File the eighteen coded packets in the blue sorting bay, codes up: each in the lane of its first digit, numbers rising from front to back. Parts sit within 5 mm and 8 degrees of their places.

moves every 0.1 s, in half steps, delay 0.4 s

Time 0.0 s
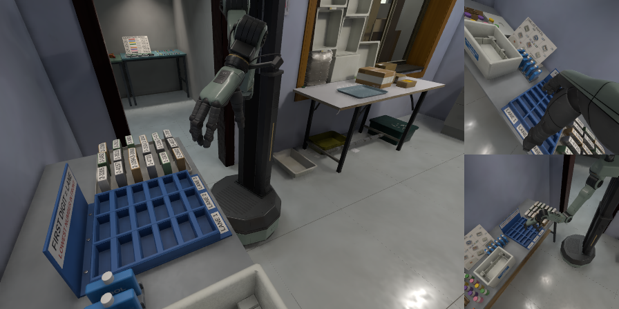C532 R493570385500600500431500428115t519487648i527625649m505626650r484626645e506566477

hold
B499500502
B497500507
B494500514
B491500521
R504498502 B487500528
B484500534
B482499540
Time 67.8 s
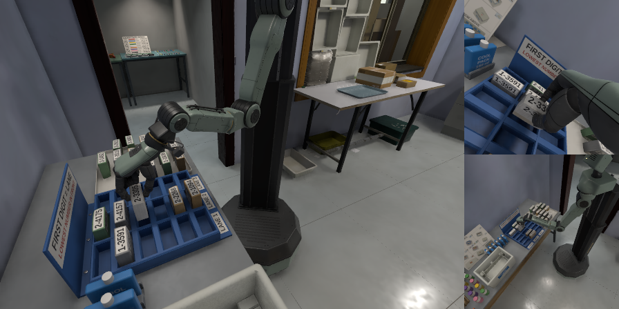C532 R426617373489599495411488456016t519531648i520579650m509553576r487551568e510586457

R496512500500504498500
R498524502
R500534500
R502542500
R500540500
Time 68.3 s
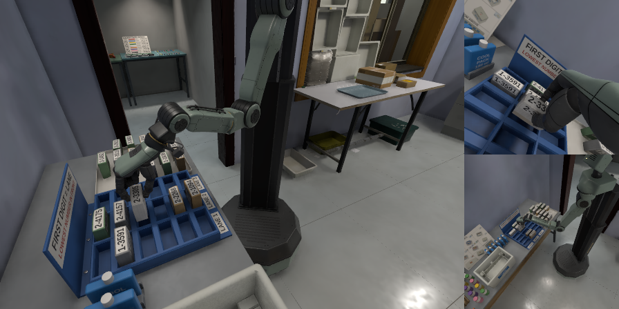C532 R426618373489599495410488457016t520531649i520579650m509554575r487552567e510586457

R500532500
R500522500
hold
R502502502
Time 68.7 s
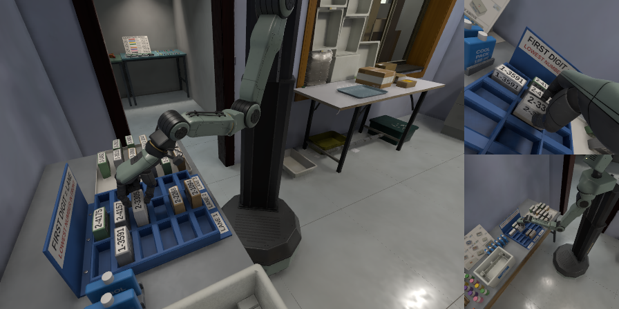C532 R425625373490599496410489458016t520531649i520579650m509554575r487552567e511587458

hold
R500500500
Rt501511497i502489497
Rt500504499i500496499
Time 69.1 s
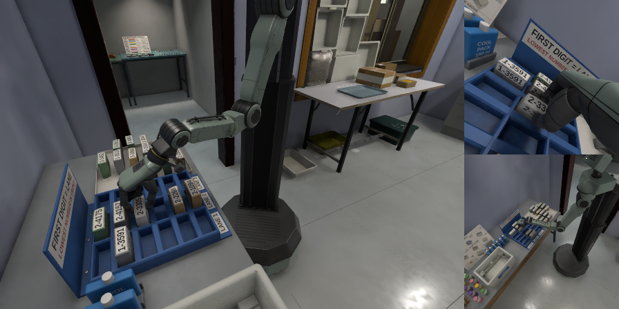C532 R425629373490599496410489458016t520531649i520579650m509554575r487552567e511587458

Rt500499500i500501500
hold
Ri500501500
Rt500499500i500501500
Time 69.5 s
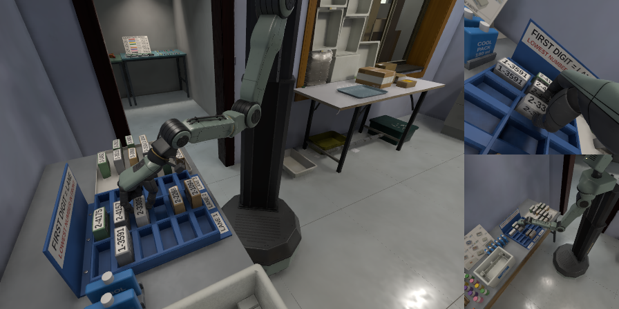C532 R425629373490599495410489458017t520531649i521579650m509554575r487552567e511587458

Rt500497500i499503500
Rt500496500i499504500
Rt500498500i499503500
Ri500501500
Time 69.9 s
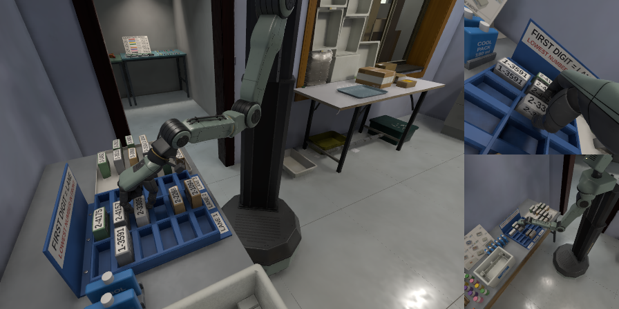C532 R425629373490599495410489458019t520530649i520581650m509554575r487552567e511587458

R500498500
R500482500
R500462502
R495440514m500500501r500499501
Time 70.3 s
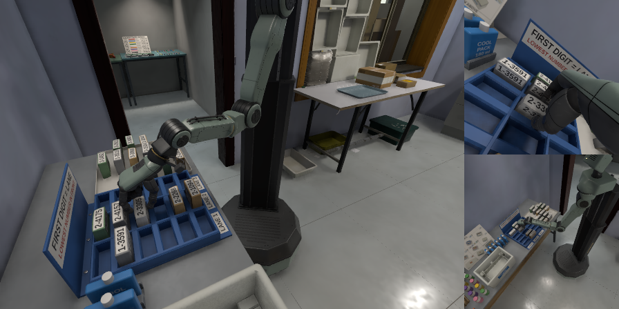C532 R425629373490599495410489458024t520526649i520585650m509554575r487552567e511587458

R489430531t500501500m500499504r500498504
R481452561498500500500m500498508r500498506
R473482588498500502500m500498509r500499506
R468498602m499500507r500499507
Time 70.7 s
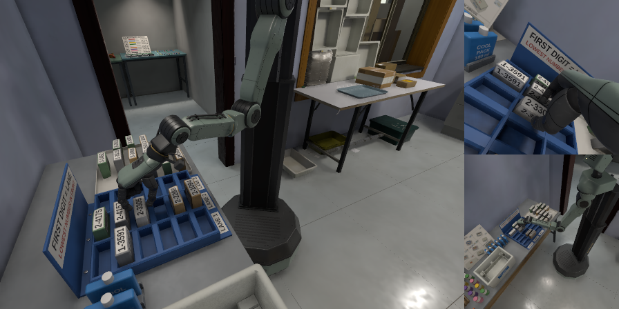C532 R425624374490599495410489458024t520526649i520585650m509554575r487552567e511587458

R468500600500500502500m499501506r500499506
R468502598m500500503
R468502598500500502500m500500502r500500502
R468500600500500504500m500500501
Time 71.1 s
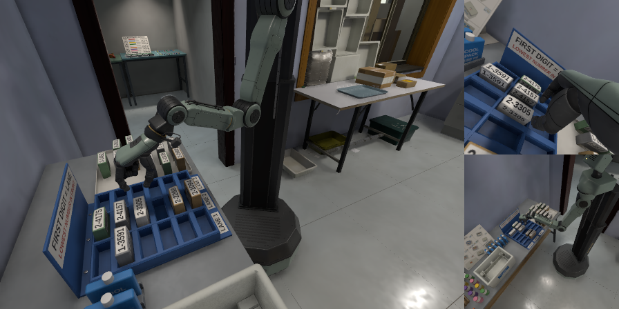C532 R421615389489599494410487458022t520527649i520585650m508552584r487549574e512589466

R468500600r500500501
R468500598500500502500
R468500598500500502500
R468502598500500504500
